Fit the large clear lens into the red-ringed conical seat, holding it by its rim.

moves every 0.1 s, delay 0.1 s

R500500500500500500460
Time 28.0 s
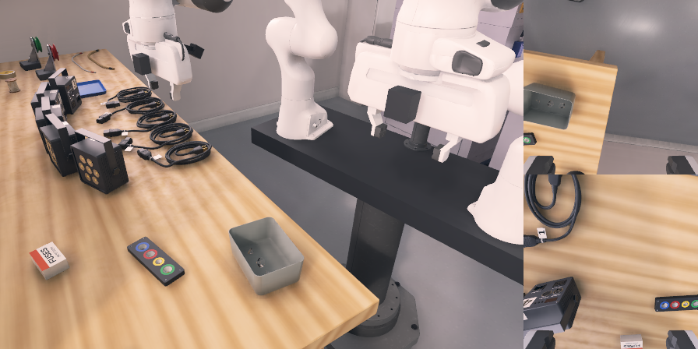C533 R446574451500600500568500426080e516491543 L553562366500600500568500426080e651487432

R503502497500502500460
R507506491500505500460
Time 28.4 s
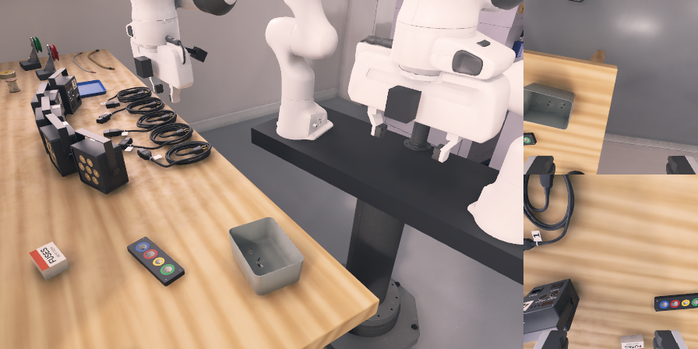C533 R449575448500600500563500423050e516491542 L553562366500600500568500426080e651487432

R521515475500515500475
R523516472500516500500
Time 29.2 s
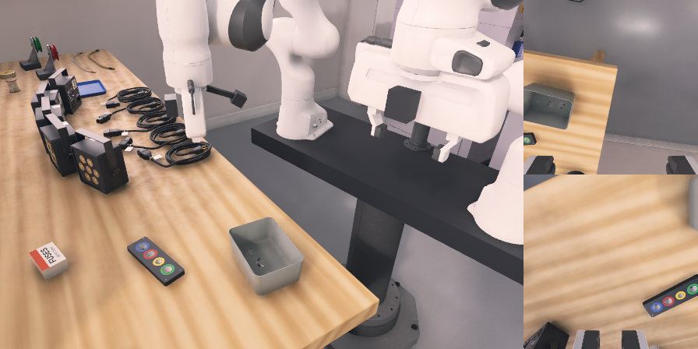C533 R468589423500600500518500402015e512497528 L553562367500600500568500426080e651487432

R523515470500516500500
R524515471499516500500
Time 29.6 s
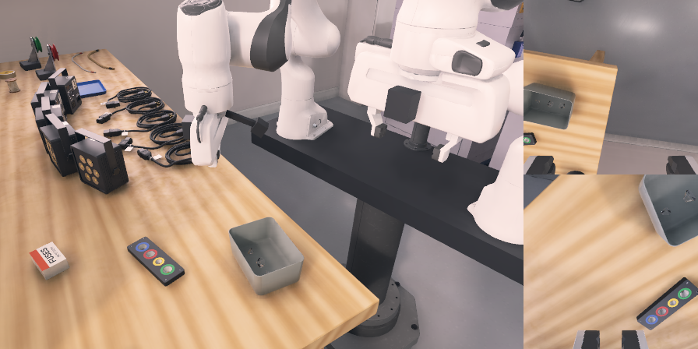C533 R479596410500600500491500400015e512502519 L553562367500600500568500426080e651487432

R524515470500517500500
R524515470499517501500
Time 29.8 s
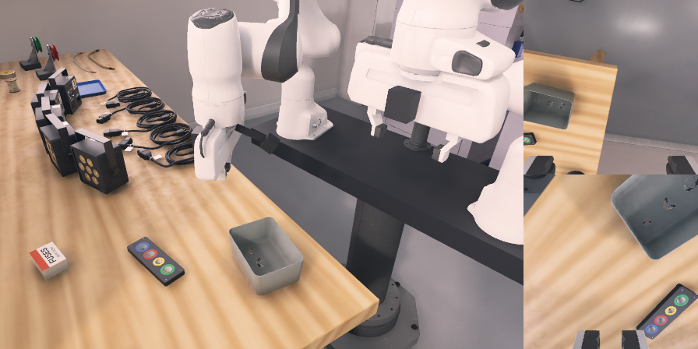C533 R484599404500600501478501403015e512506514 L553562366500600500568500426080e651487432

R523516471499516501500
R523517472499516500500
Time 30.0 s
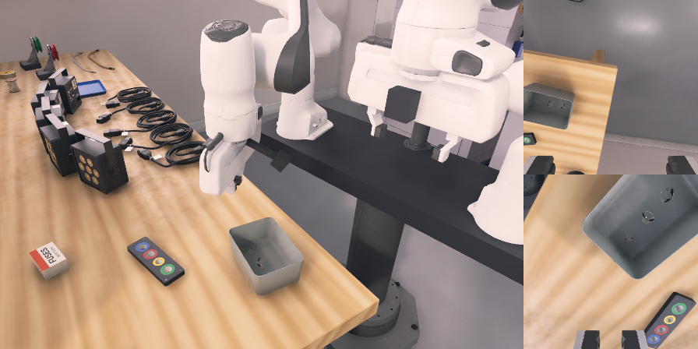C533 R489602397500600500464500407015e514510508 L553562366500600500568500426080e651487432

R523518472499516500500
R522520472500516500500
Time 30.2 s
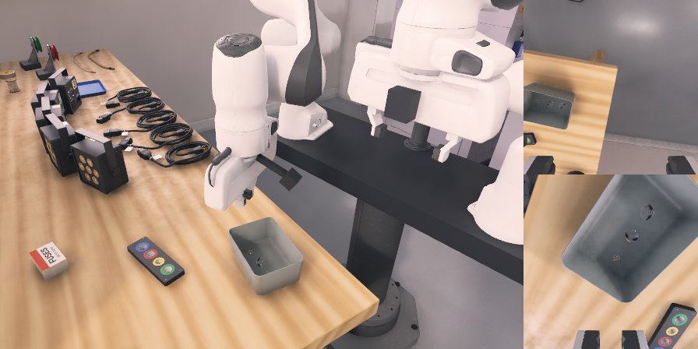C533 R493605392500600500455500410015e515515503 L553562367500600500568500426080e651487432

R519522476500516500500e515525478
R515524481499514500500e529524480
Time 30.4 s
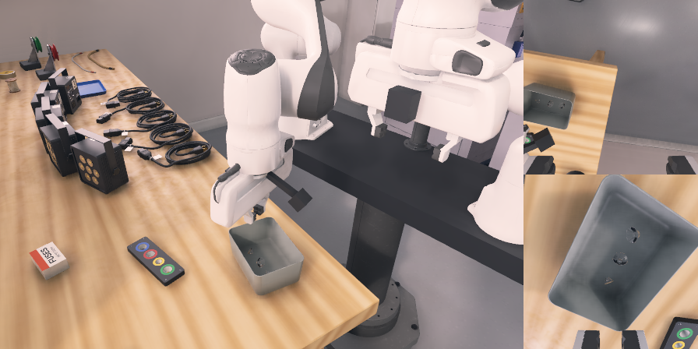C533 R498609386500600501444501417015e517521498 L553562367500600500568500426080e651487432

R511519487499510500500e533519484
R506514492499507501500e525514490
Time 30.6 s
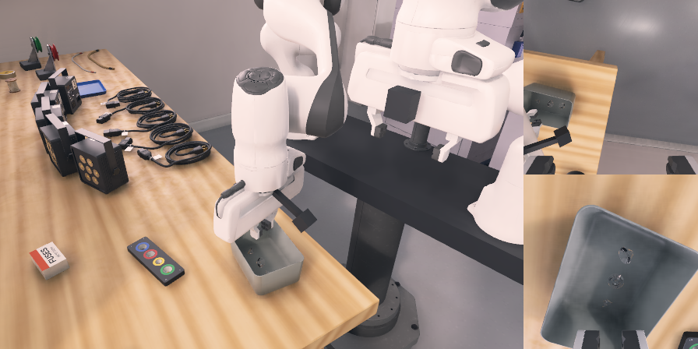C533 R503616381501600501433501425015e523526493 L553562367500600500568500426080e651487432

R500508497499504501500e514508495
hold
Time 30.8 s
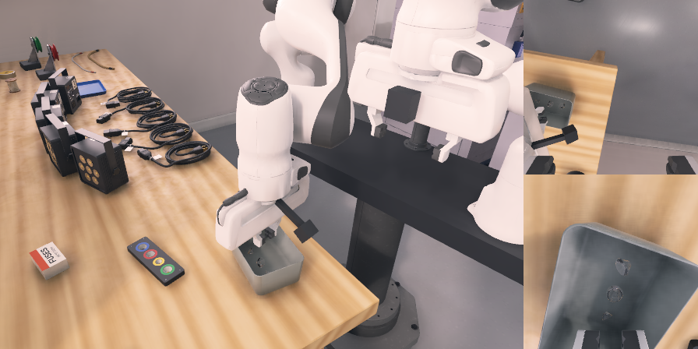C533 R503618380500600500430501428015e528530491 L553562366500600500568500426080e651487432

R501501500
hold
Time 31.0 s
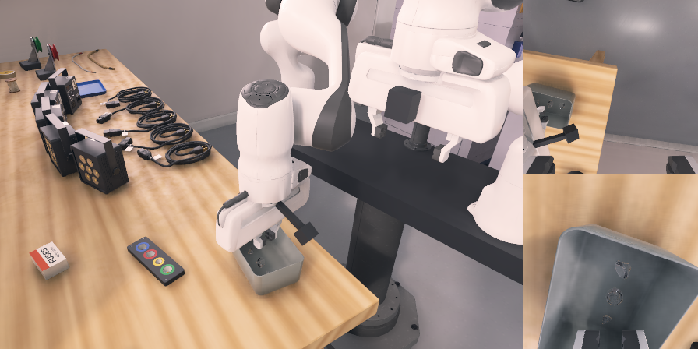C533 R503619380500600500429500429015e530530490 L553562366500600500568500426080e651487432

hold
R499507499500498500500 L500500500
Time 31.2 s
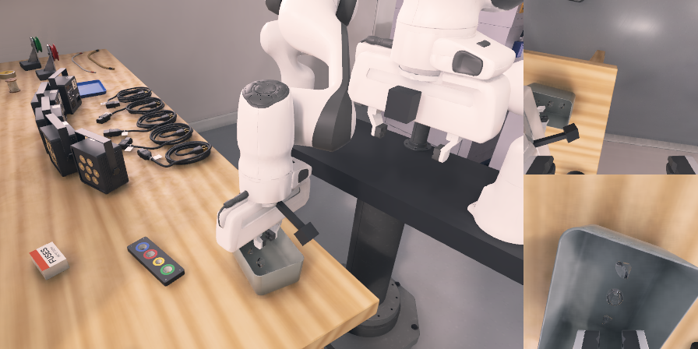C533 R503619380500600500430500429015e530530491 L553562366500600500568500426080e652487432

R499519497500495500500
R499526498500494500500
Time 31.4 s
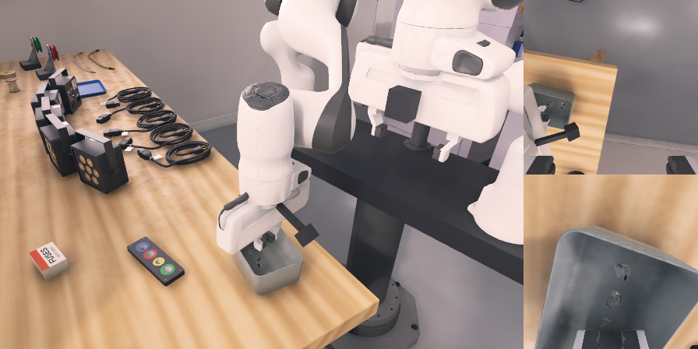C533 R503621379500600500431500427015e530531490 L553562367500600500568500426080e652487432

R499524499500495500500
R499517499
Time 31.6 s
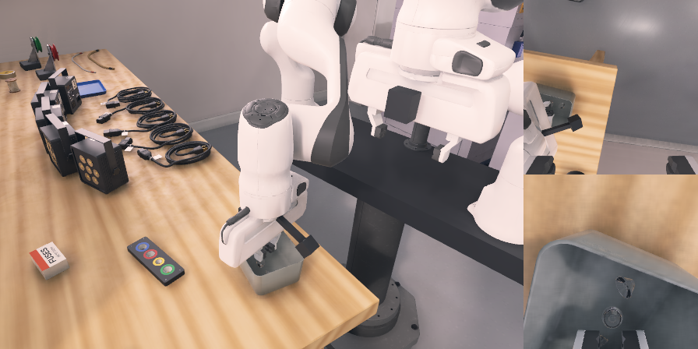C533 R503627379500600500435500424015e529534489 L553562366500600500568500426080e652487432

R500513500500499500500
R501508500
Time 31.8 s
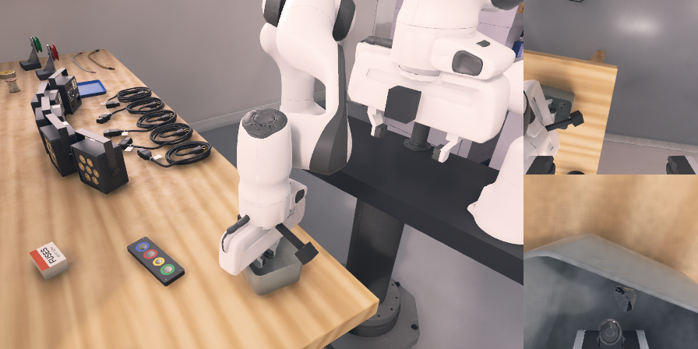C533 R503631379500600500436500423015e529537488 L553562366500600500568500426080e652487432

R500505500
hold
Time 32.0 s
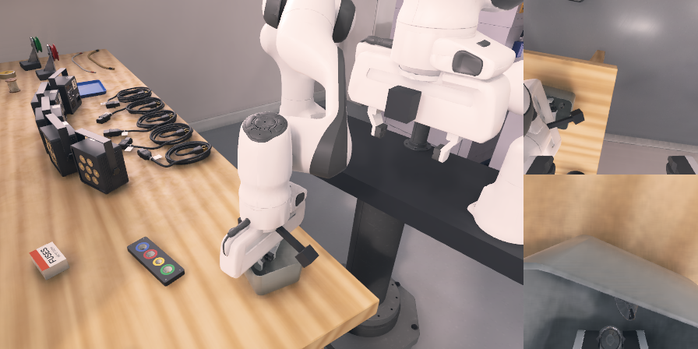C533 R503632379500600500436500423015e529537487 L553562366500600500568500426080e652487432

R498501501
R498500502
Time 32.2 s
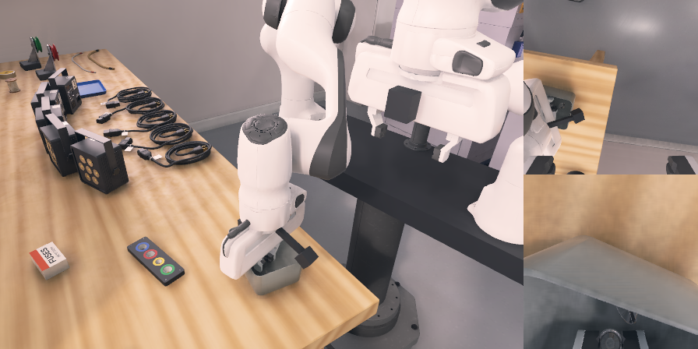C533 R503633379500600500436500423015e529538487 L553562366500600500568500426080e652487432

R497499503
R497498503
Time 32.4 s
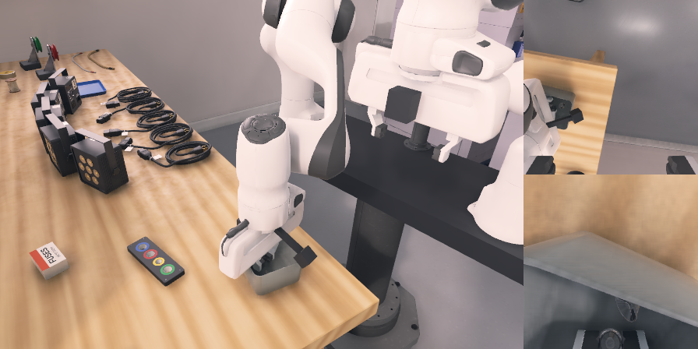C533 R502633379500600500436500423015e528537487 L553562366500600500568500426080e652487432

R496499503
R496500504
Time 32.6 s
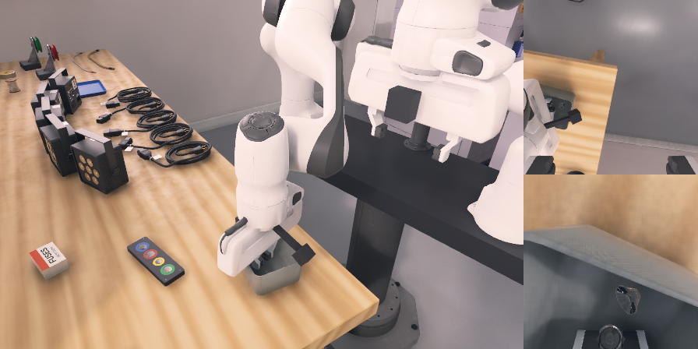C533 R502632380500600500436500423015e528537488 L553562366500600500568500426080e652487432

R496500503
R497499502500496500500
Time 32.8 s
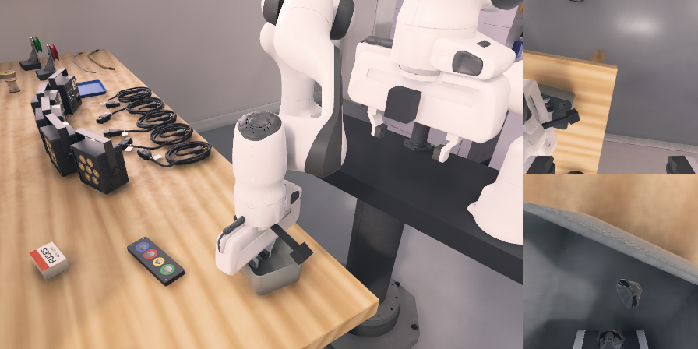C533 R501633381500600500436500423015e528536488 L553562366500600500568500426080e651487432

R498499502500489500500
R498498501500485500500
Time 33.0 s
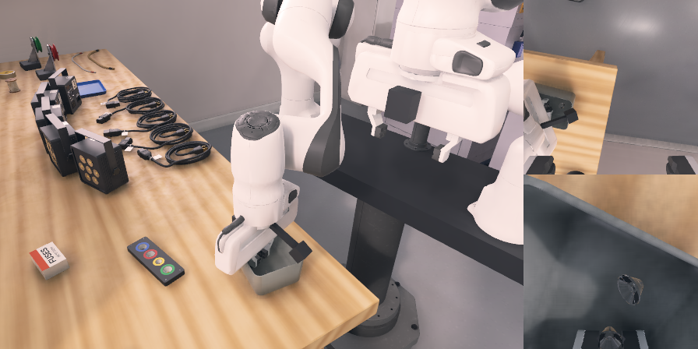C533 R500633381500600500438500421015e528535488 L553562366500600500568500426080e651487432

R498499501500485500511
R498499501500485500500
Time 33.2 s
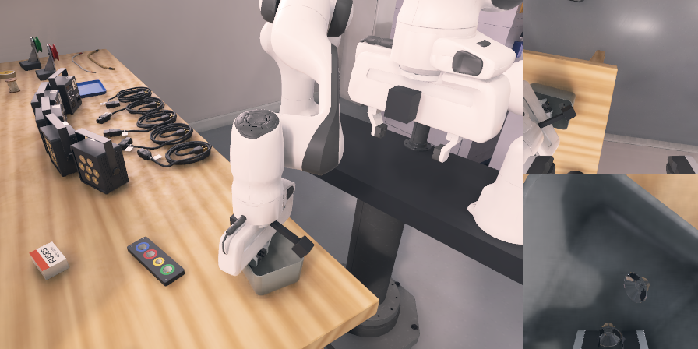C533 R500632381500600500450500413015e527535488 L553562366500600500568500426080e652487432

R499499502500485500500
R498498502500485500500
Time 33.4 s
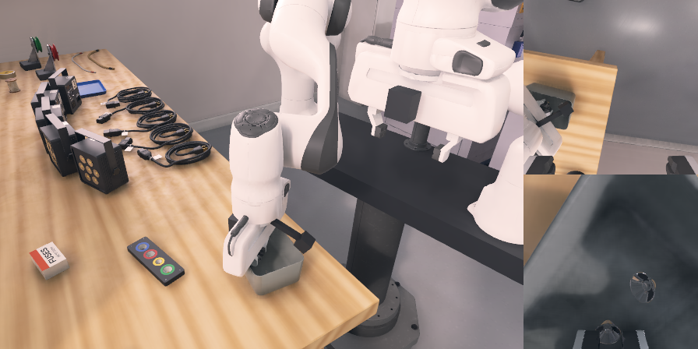C533 R499632382500600500461500408016e526534489 L553562366500600500568500426080e652487432

R498498501500485500500
R500498500500489500500
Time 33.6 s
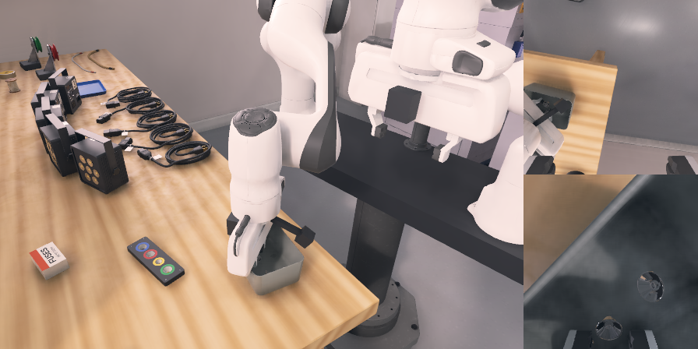C533 R499631382500600500473500404026e525534489 L553562366500600500568500426080e652487432

R500500500500495500500
hold
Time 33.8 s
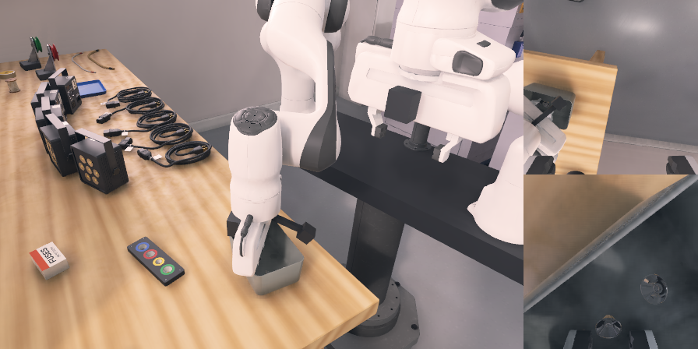C533 R499631382500600500480500402026e525533489 L553562366500600500568500426080e652487432

hold
hold
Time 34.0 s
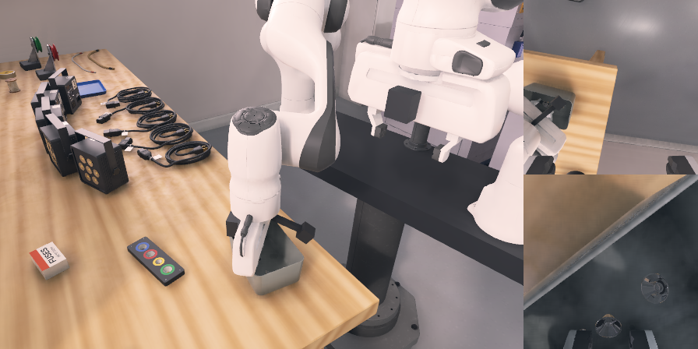C533 R499631382500600500480500402026e525533489 L553562366500600500568500426080e652487432

R500502501
R500505502
R500506501
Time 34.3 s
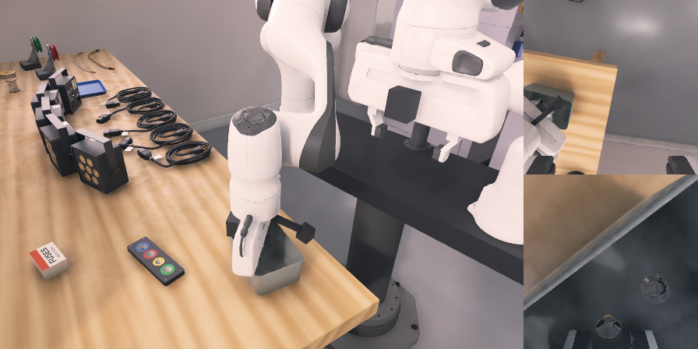C533 R499632382500600500480500402026e524533489 L553562366500600500568500426080e651487432

R500505500
hold
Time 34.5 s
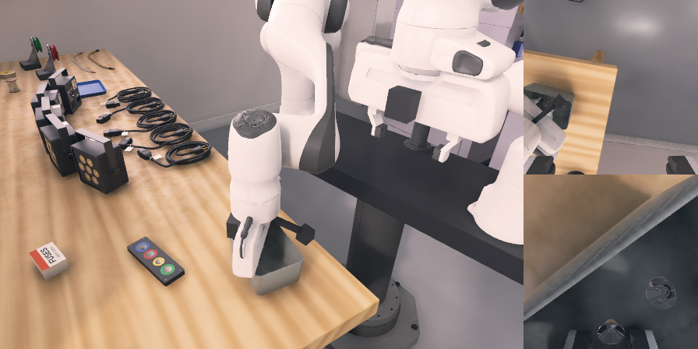C533 R499633383500600500480500402026e524534489 L553562366500600500568500426080e652487432

hold
R500501500500500500490
hold
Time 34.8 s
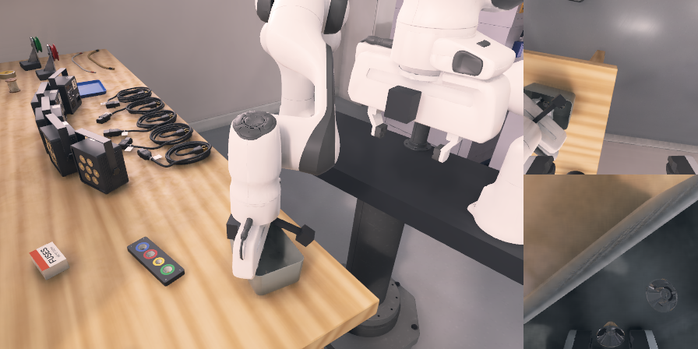C533 R499633383500600500480500402026e524534489 L553562366500600500568500426080e651487432

hold
hold
hold
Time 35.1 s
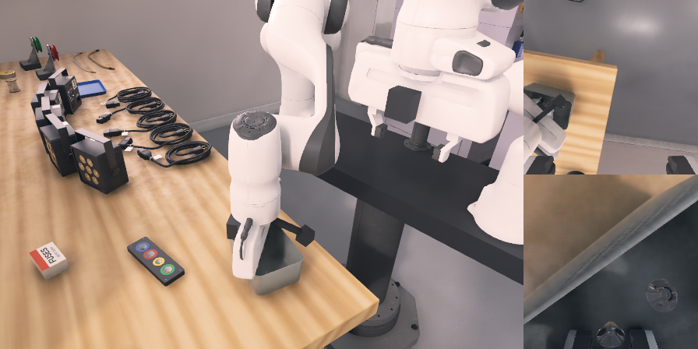C533 R499633383500600500480500402023e524534489 L553562366500600500568500426080e651487432

hold
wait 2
R500495500
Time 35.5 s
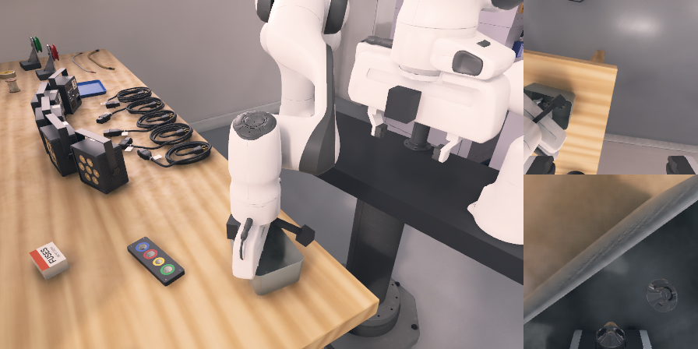C533 R499633383500600500480500402019e524534489 L553562366500600500568500426080e651487432

R500487500
R499477500
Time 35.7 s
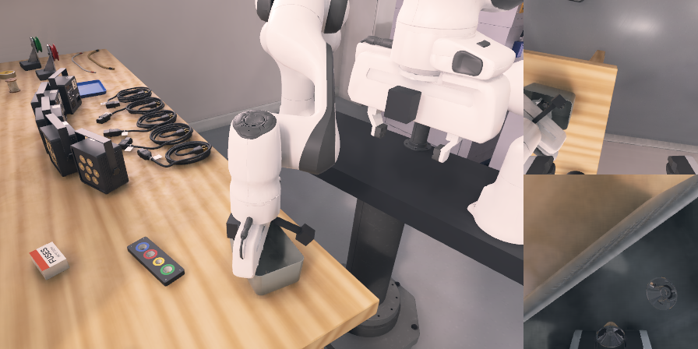C533 R499633383500600500480500402019e524534489 L553562366500600500568500426080e651487432

R497471500
R488468501
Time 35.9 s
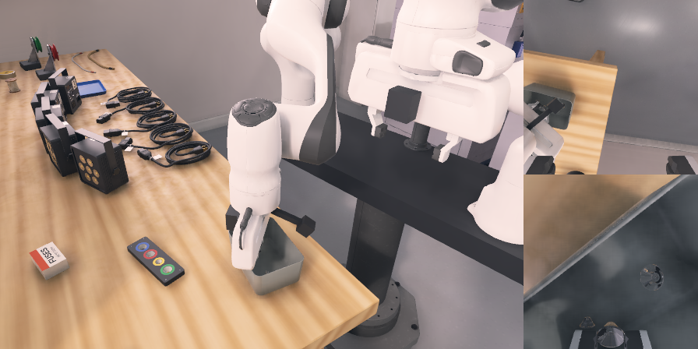C533 R498626383500600500480500402019e525531490 L553562366500600500568500426080e651487432

R478470501
R464480502
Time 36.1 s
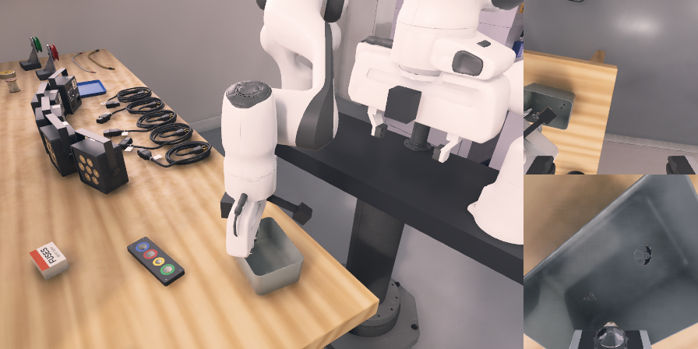C533 R495619383500600500480500402019e524528492 L553562366500600500568500426080e651487432

R456491503
R451497504
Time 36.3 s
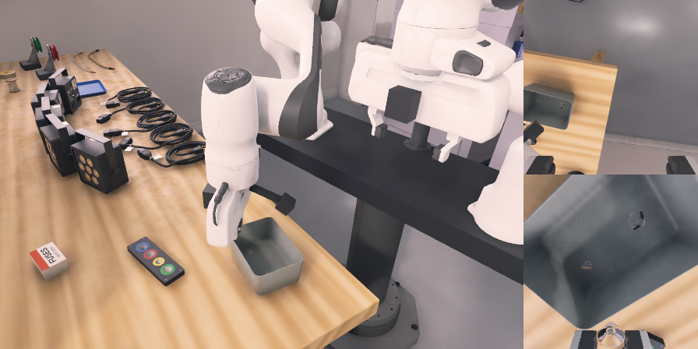C533 R487615383500600500480500402019e521527493 L553562366500600500568500426080e651487432

R452499503
R452501503
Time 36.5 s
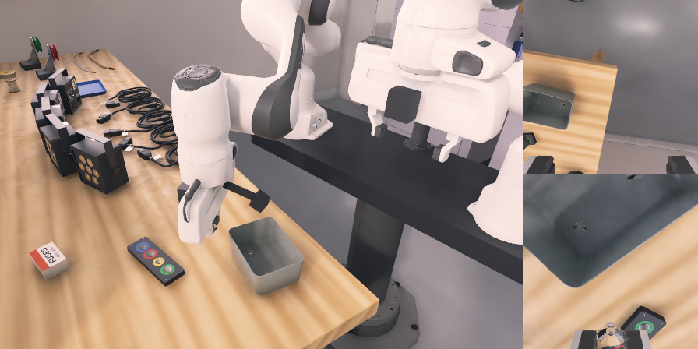C533 R478615384500600500480500402019e517529493 L553562366500600500568500426080e652487432

R451503503
R452508503
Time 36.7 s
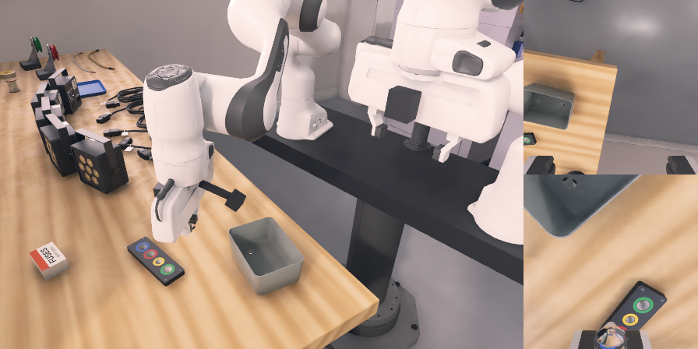C533 R465615385500600500480500402019e512532492 L553562366500600500568500426080e652487432

R456514503
R465521502
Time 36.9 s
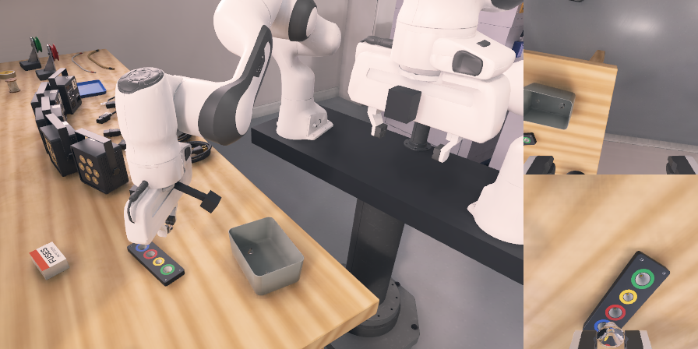C533 R454617386500600500480500402019e507537491 L553562366500600500568500426080e652487432

R476524501
R488521500
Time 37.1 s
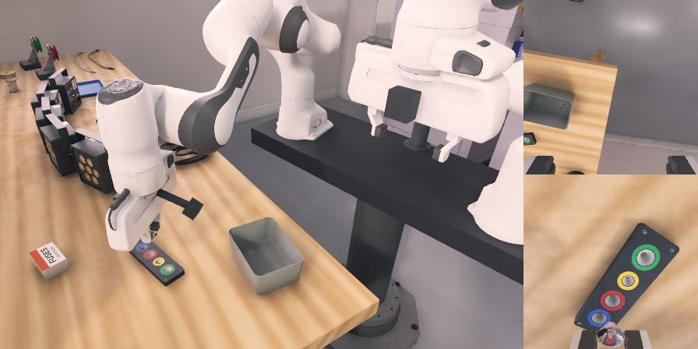C533 R447622386500600500480500402019e502544490 L553562366500600500568500426080e652487432

R495515500
R499507500
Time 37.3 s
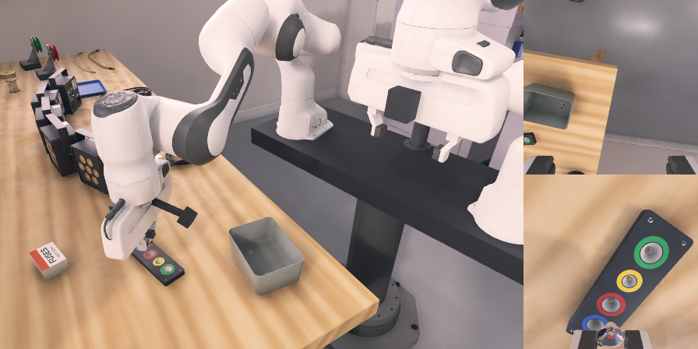C533 R445626386500600500480500402019e501548490 L553562366500600500568500426080e652487432

R500503500
hold
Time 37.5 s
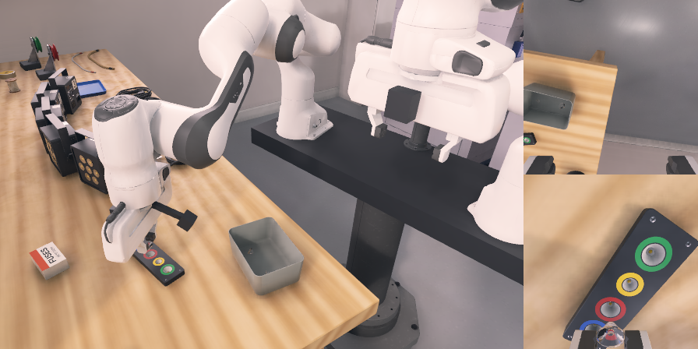C533 R445628386500600500480500402019e500549490 L553562366500600500568500426080e651487432

R500500500
R500501500
R500505500
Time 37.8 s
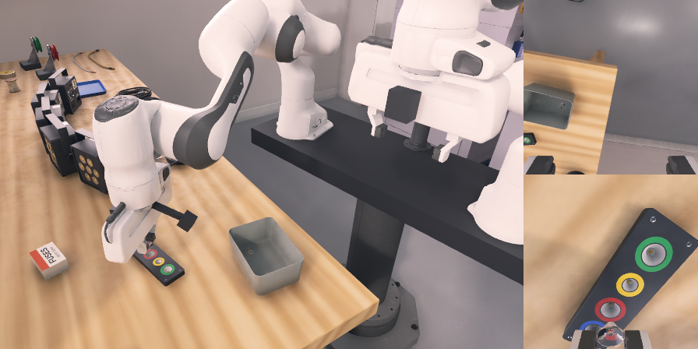C533 R445628386500600500480500402019e500549490 L553562366500600500568500426080e651487432

R501511500
R501513500
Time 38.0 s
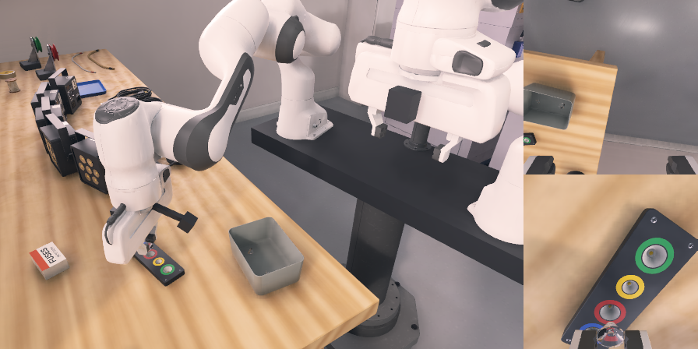C533 R445629386500600500480500402019e500550489 L553562366500600500568500426080e652487432

R500510500
R500505500
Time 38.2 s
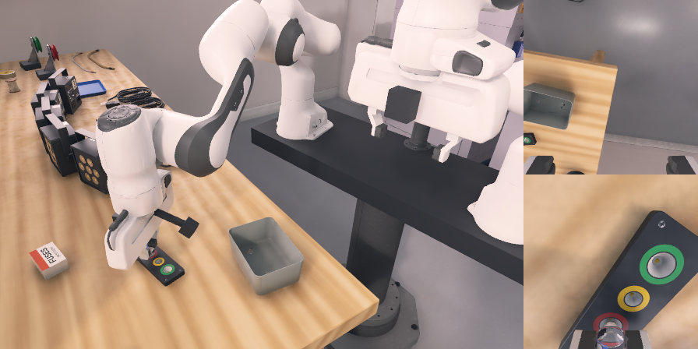C533 R445632386500600500480500402019e500551489 L553562366500600500568500426080e652487432

R500504500
hold
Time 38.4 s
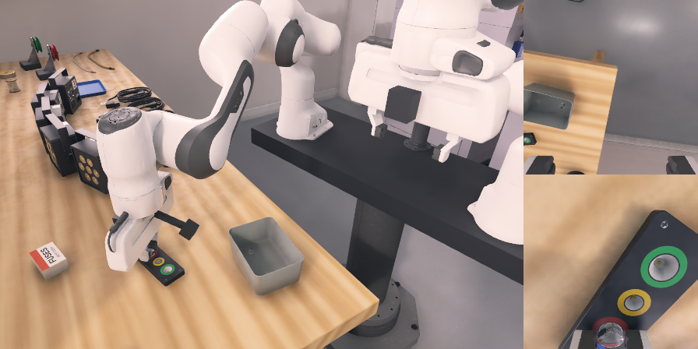C533 R445633386500600500480500402019e500552489 L553562366500600500568500426080e652487432

hold
hold
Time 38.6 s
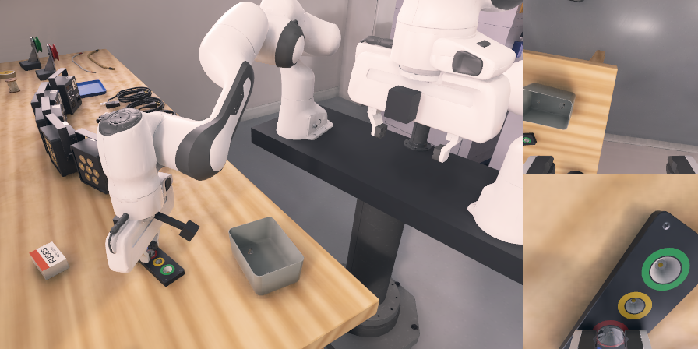C533 R445634386500600500480500402019e500552489 L553562366500600500568500426080e652487432

R500500500500500500513
hold
hold
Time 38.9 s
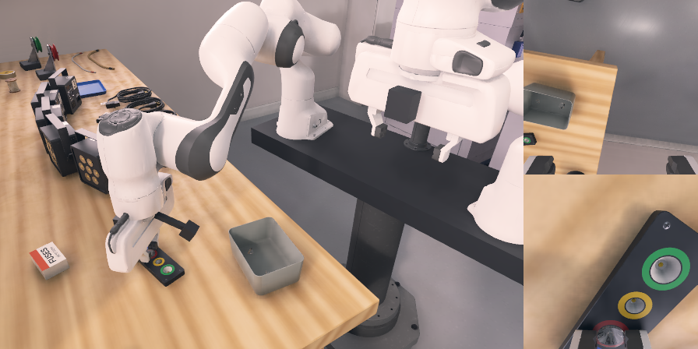C533 R445634386500600500480500402019e500552489 L553562366500600500568500426080e652487432

hold
R500497500
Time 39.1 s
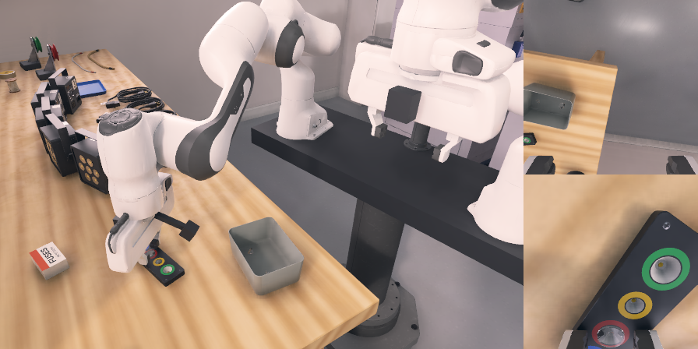C533 R445634386500600500480500402032e500552489 L553562366500600500568500426080e652487432

R500491500
R500481500
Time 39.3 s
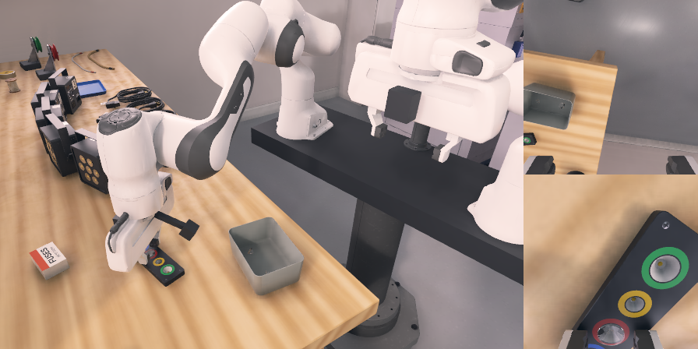C533 R445633386500600500480500402032e500552489 L553562366500600500568500426080e651487432

R500472500
R500466500
